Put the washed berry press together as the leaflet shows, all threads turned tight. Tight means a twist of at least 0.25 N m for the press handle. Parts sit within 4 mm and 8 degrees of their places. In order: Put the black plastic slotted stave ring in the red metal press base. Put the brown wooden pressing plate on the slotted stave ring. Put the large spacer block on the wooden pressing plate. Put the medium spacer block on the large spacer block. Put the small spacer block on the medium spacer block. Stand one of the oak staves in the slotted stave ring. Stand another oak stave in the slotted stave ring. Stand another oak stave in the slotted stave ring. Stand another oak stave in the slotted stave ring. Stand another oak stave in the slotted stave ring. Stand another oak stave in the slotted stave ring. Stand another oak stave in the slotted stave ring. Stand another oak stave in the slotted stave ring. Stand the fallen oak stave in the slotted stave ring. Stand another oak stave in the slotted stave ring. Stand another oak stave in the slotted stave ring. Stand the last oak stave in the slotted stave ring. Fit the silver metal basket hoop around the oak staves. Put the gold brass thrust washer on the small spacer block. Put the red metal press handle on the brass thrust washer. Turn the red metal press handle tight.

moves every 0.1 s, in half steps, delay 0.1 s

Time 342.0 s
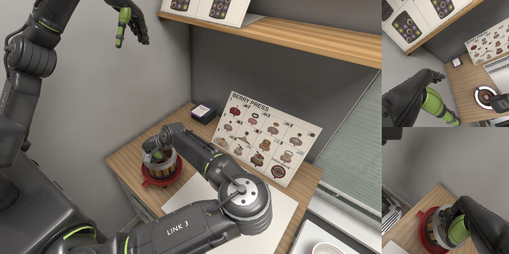C544 R467653361500600500418500558000t521544580i517548625m506543575r490540566l478539559e528590288 L457555402490597479450477416096t515512623i521394624m504394625r487393622l472396602e397553371

R502426502i500499500e491468494
R495416505e488466498
R491416509e487468504
R490422511e487470508
R492430511i500499500e486474510
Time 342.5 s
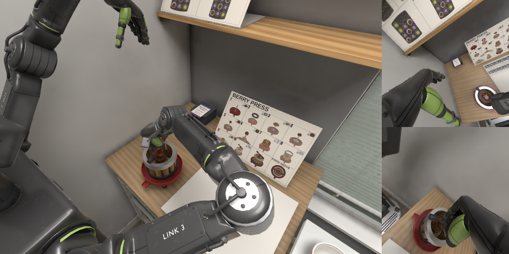C544 R467635362500600500418500558000t521544580i517549625m506543575r490540566l478539559e526583286 L457555402489597479450477416096t515512623i521394624m504394625r487393622l472396602e397553371

R492440509e486478510
R495458505
hold
hold
hold
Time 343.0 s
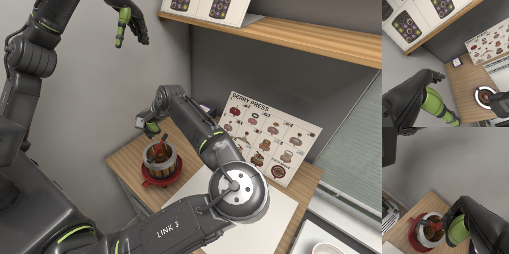C544 R466622364500600500418500558000t521544580i517547624m506543575r490540566l478539559e523578287 L457555402490597479450477416096t515512623i521394624m504394625r487393622l472396602e397553371

hold
hold
R496498499
R496498501
hold
hold
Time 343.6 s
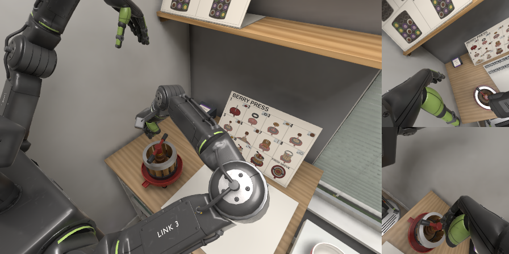C544 R466623365500600500418500558000t521544580i517547624m506543575r490540566l478539559e523578287 L457555402490597479450477416096t515512623i521394624m504394625r487393622l472396602e397553371

hold
Rt500500501i500502501
Rt500501508i499513503m500500506r500500502
Rt497489532i499527505m499508527r500497516l501498509
Rt495464542i501544502m498533545r498517544l500504532
Rt495447530i503541497m498556540r498550552l495532547
Rt497456511i503524497r498565534l496566530
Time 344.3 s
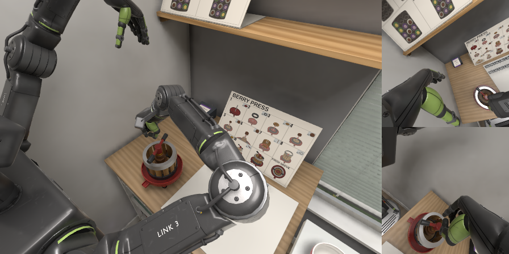C544 R466623365500600500418500558002t520540603i516568629m505546595r490537578l478536566e523578288 L457555402490597479450477416096t515512623i521394624m504394625r487393622l472396602e397553371

Rt499478500i503515497m500527504r500542510l496556509
Rt500492498m500513499r500519498l497529495
Rm500508500r500509498l499507497
Rm500504500l499504498
hold
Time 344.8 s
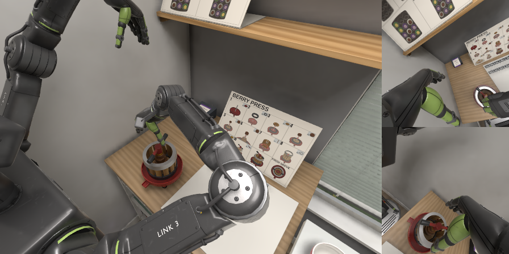C544 R466623365500600500418500558096t516489623i521604625m504605625r488603622l473599605e523578288 L457555402490597479450477416096t515512623i521394624m504394625r487393622l472396602e397553371

hold
hold
hold
hold
hold
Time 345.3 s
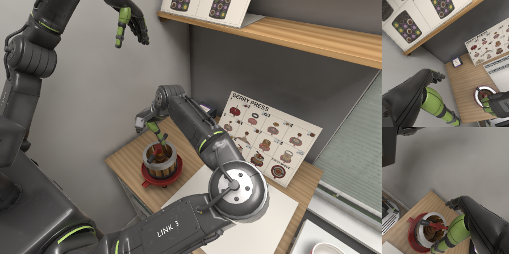C544 R466623365500600500418500558096t516488623i521604625m504606625r488607622l472604602e523578288 L457555402490597479450477416096t515512623i521394624m504394625r487393622l472396602e397553371

hold
hold
hold
hold
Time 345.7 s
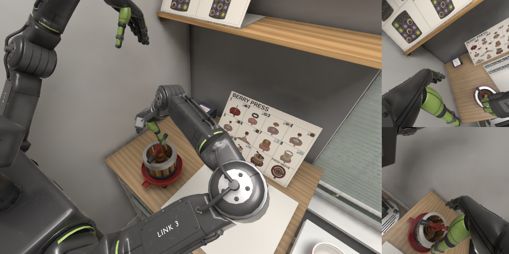C544 R466623365500600500418500558096t515488623i521604625m504606625r488607622l472604602e523578288 L457555402490597479450477416096t515512623i521394624m504394625r487393622l472396602e397553371

hold
hold
hold
hold
hold
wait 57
done
